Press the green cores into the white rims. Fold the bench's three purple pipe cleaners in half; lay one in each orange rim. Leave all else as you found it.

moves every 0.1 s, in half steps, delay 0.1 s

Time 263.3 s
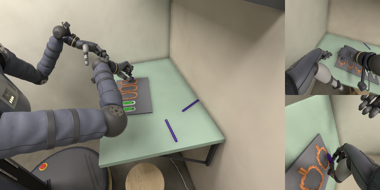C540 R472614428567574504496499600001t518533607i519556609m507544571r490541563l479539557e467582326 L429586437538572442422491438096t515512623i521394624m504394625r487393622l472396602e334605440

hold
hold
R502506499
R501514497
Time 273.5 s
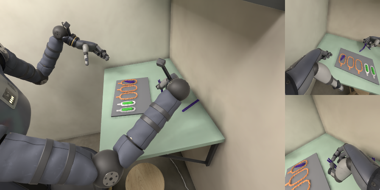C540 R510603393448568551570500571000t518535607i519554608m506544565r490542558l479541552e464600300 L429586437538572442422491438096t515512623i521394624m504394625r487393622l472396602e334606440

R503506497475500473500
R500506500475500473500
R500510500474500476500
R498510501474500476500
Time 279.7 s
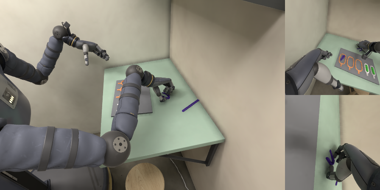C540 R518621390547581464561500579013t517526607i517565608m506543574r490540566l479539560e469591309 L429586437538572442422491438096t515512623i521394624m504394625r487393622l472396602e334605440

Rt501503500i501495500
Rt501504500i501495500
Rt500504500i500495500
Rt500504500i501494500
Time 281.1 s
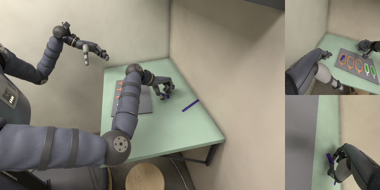C540 R516616391548581466557500582002t518533607i519556609m507543572r490540564l478540558e470589308 L429586437538572442422491438096t515512623i521394624m504394625r487393622l472396602e334605440

R438454527498470494500
R418466539498466494500
R407480543500464494500
R405492544500462496500
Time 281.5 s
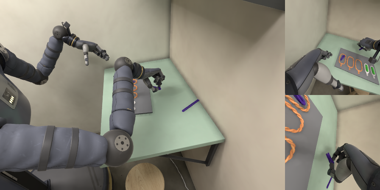C540 R503609398557578477539499592001t518533607i519556609m507543571r490540563l478540558e470589309 L429586437538572442422491438096t515512623i521394624m504394625r487393622l472396602e334605440

R405502542499462496500
R405506544498464494500e490506514
R409514542498464494500
R420518538500468496500
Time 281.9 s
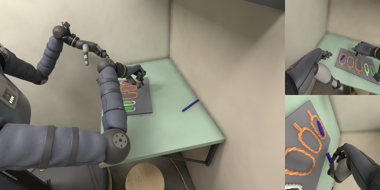C540 R483609407565576493513498599001t518533607i519556609m507543571r490540563l478540558e468591312 L429586437538572442422491438096t515512623i521394624m504394625r487393622l472396602e334605439

R441524526501476497500
R467522514499484498500
R487514505500490500500
R496506501
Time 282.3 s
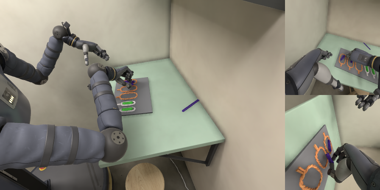C540 R472613413567574503497499600001t518533607i519556609m507543571r490540563l478540558e466593313 L429586437538572442422491438096t515512623i521394624m504394625r487393622l472396602e334605439

hold
hold
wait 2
R501508497
R501516497
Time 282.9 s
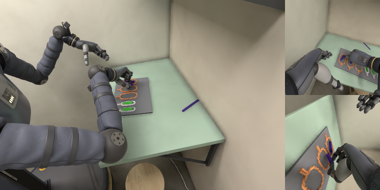C540 R472615413567574504496498600001t518533607i519556609m507543571r490540563l478540558e466593312 L429586437538572442422491438096t515512623i521394624m504394625r487393622l472396602e334605439

R499520498
R500520500
R500514500t500499499i500500499m500500501r500500501
R499506498t500496501i499506499m500500502r500500502l501500501
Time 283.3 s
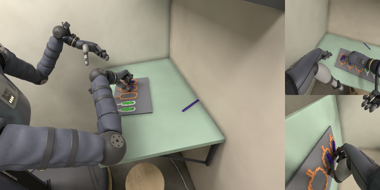C540 R472618413567574504496498600002t518533607i519557609m507543572r490540563l478540558e465595311 L429586437538572442422491438096t515512623i521394624m504394625r487393622l472396602e334605439

R499500496t500494500i499510499m500500503
R501498497t500495501i499510499r500500502l500500501
R501496497t500495501i499505500l500499501
R501496497t500496500i499502500
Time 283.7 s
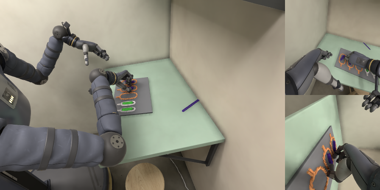C540 R472618412567574504496498600011t517529606i518567607m507543574r490540566l479539559e465595311 L429586437538572442422491438096t515512623i521394624m504394625r487393622l472396602e333605439

Rt500496500
hold
Rt500501500
hold
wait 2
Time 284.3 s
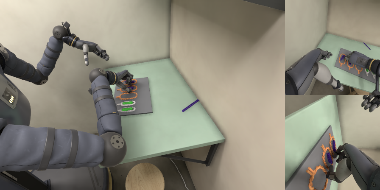C540 R472617412567574504496498600013t518526606i517567608m507543574r490540566l479539560e465595311 L429586437538572442422491438096t515512623i521394624m504394625r487393622l472396602e334605439

R502486499
R509470495500498500500t499496500i499505500
R537466484500494500500t499492501i499508500
R568472471498490501500t499493501
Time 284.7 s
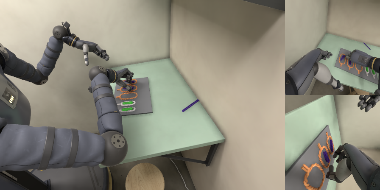C540 R476613411567574506494498600019t517523607i517571608m507543574r490540566l479539560e468592309 L429586437538572442422491438096t515512623i521394624m504394625r487393622l472396602e334605439

R589480463498488501500t500496500
R596488460501488502500t500499499e537462433
R598494459501486502500
R598496459499486503500
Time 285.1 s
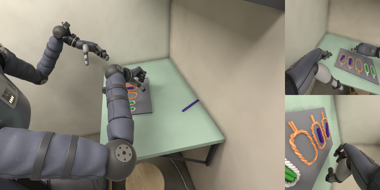C540 R498610402565575512483499599025t517519606i516575608m507543574r490540566l479539560e475584296 L429586437538572442422491438096t515512623i521394624m504394625r487393622l472396602e333605439

R597500457498486501500
R598500459500486500500
R598504459501486502500
R598504459501488502500
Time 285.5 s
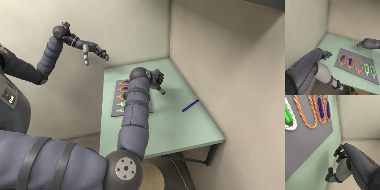C540 R516610394563576517474499597025t517519606i516575608m507543574r490540566l479539560e479577286 L429586437538572442422491438096t515512623i521394624m504394625r487393622l472396602e333605439

R597508457498488501500
R596510460498486501500
R594512461499486503500
R585516464501486502500
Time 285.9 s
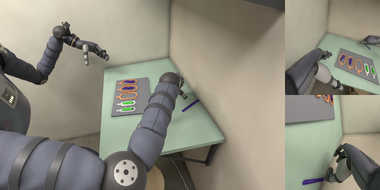C540 R539613385560577523465500594025t517519606i516575608m507543574r490540566l479539560e481572284 L429586437538572442422491438096t515512623i521394624m504394625r487393622l472396602e333605439

R562520473500490500500
R541520483500492500500
R519512493
hold
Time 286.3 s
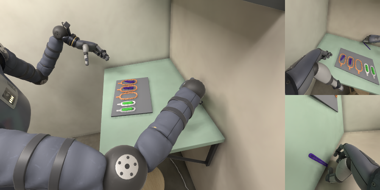C540 R547616382559577526460500592025t517519606i516575608m507543574r490540566l479539560e481573287 L429586437538572442422491438096t515512623i521394624m504394625r487393622l472396602e333605439

R500500500
hold
R500502500
R500510500
R499520498
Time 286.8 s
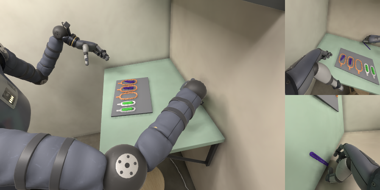C540 R547617381559577526460500592025t517519606i516575608m507543574r490540566l479539560e481574287 L429586437538572442422491438096t515512623i521394624m504394625r487393622l472396602e333605439

R499526498
R498524501
R490514512499496498500
R480504522499490498500
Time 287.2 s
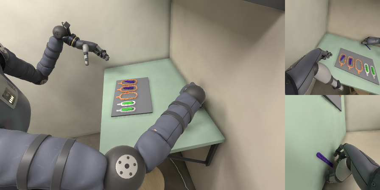C540 R546621383559576527458500591025t517519606i516575608m507543574r490540566l479539560e480576288 L429586437538572442422491438096t515512623i521394624m504394625r487393622l472396602e333605439

R471500526500482500500
R464500524500478500500
R459502522500476500500
R457500516500476500500
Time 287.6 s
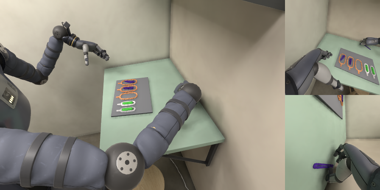C540 R539622388555576534446500584025t517519606i516575608m507543574r490540566l479539560e479577291 L429586437538572442422491438096t515512623i521394624m504394625r487393622l472396602e333605439

R456500508500476500500
R455500500500476500500
R455500493501478502500e499502479
R455500489501478502500
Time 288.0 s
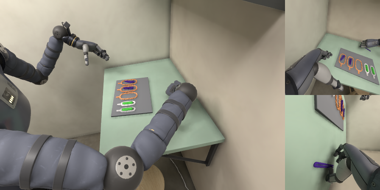C540 R528622388547576544431500573025t516519606i516575608m507543574r490540566l479539560e479578288 L429586437538572442422491438096t515512623i521394624m504394625r487393622l472396602e333605439

R462500484500480500500
R470498483500484500500
R483490489
R495482498500504500500t500504500i500496500
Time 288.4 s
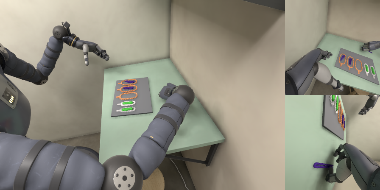C540 R522620386543576548425500566025t517519606i516575608m507543574r490540566l479539560e478579284 L429586437538572442422491438096t515512623i521394624m504394625r487393622l472396602e334605439

R501482502500518500500t501510500i501495500
R502492499500532500500t501509500i501495500
R501496497500538500500t500501500i500495500
R500496500502538499500t500499500i500495500
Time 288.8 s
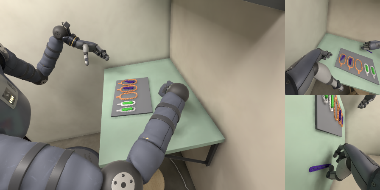C540 R523618385553576537442500581014t517526606i517568608m507543574r490540566l479539560e479577279 L429586437538572442422491438096t515512623i521394624m504394625r487393622l472396602e334605439

R500496500502538499500t500499500
R498498501502540499500t500502500
R497496499502540499500t500500499i500499500m500500499
R497496499502538499500i500498500m500500498r500500499l500500499
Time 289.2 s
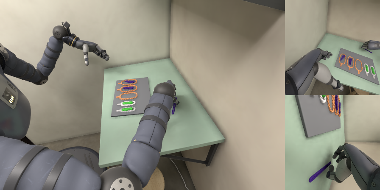C540 R523618385562575522467499594012t517527606i517565608m507543574r490540566l479539560e478577277 L429586437538572442422491438096t515512623i521394624m504394625r487393622l472396602e334605439

R500496500500540500500t500501500i500499500m499500500l500501500
R500496500500540500500m500500499l500500499
R500496500502540499500r500500499l500500499
R499498498502540499500t500501500i500501500m500500501r500500501l500500501
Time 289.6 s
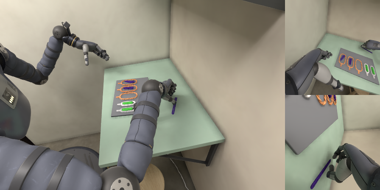C540 R523617384565576506492499600011t517528606i518564608m506543573r490540565l478539559e476583280 L429586437538572442422491438096t515512623i521394624m504394625r487393622l472396602e334605439

R499498498502540499500
R499496498502540499500
R497498499501538497500
R497498499499538498500
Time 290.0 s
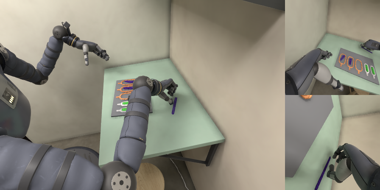C540 R523616383565575487524497597010t517529606i518565608m506543574r490540566l478539560e473588287 L429586437538572442422491438096t515512623i521394624m504394625r487393622l472396602e334605439

R497498499500538500500
R497498499500538500500e494508543
R497498499500540500500
R497498499501540497500
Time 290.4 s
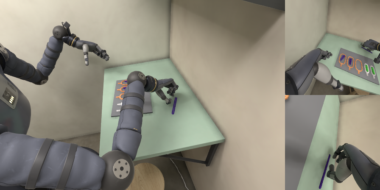C540 R522616382559575471547497588010t517529606i518565608m506543574r490540566l478539560e472590296 L429586437538572442422491438096t515512623i521394624m504394625r487393622l472396602e334606440

R497498499501538497500
R497500497500536500500
R497498499500532500500
R497500499500526500500
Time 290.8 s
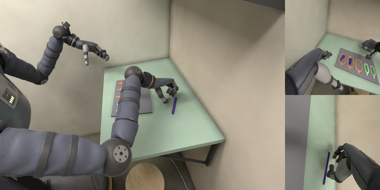C540 R521616381550575457569496572010t517529606i518565608m506543574r490540566l478539560e469592306 L429586437538572442422491438096t515512623i521394624m504394625r487393622l472396602e334606440

R497500499500516500500
hold
hold
R502484499500504500500
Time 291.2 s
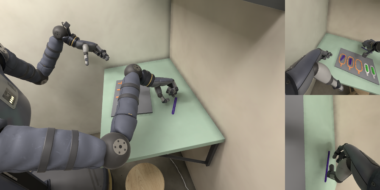C540 R521616381546575454574496567010t517529606i518565608m506543574r490540566l478539560e469592308 L429586437538572442422491438096t515512623i521394624m504394625r487393622l472396602e334606440

R504472494501512502500t500495500i499504500
R511480479502520506500t499490501i499509500
R517498466502526510500
R517516470501526508500t499495500
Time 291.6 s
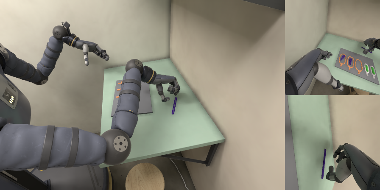C540 R523613377537578449582498557022t516520607i517573608m506543574r490540566l478539560e469590310 L429586437538572442422491438096t515512623i521394624m504394625r487393622l472396602e334606440

R509524484501518504500
R502518495501510502500
hold
R500500500
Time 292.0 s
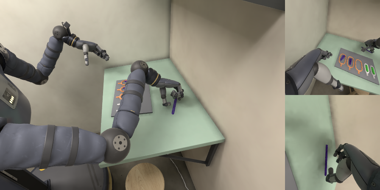C540 R524616375530579446587500549024t516519606i517574608m506543574r490540566l478539560e468590312 L429586437538572442422491438096t515512623i521394624m504394625r487393622l472396602e334606440

hold
R500502500
R500510500
R500520500
R500526500
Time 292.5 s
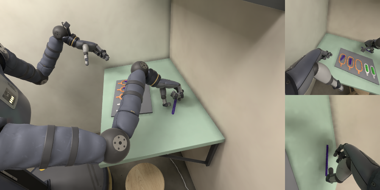C540 R524618374530579446587500549024t516519606i517574608m506543574r490540566l478539560e468591311 L429586437538572442422491438096t515512623i521394624m504394625r487393622l472396602e334606440

R496526501500498500500e499502496
R487516505500494500500e499504492
R474504505500488500500
R463500503500482500500
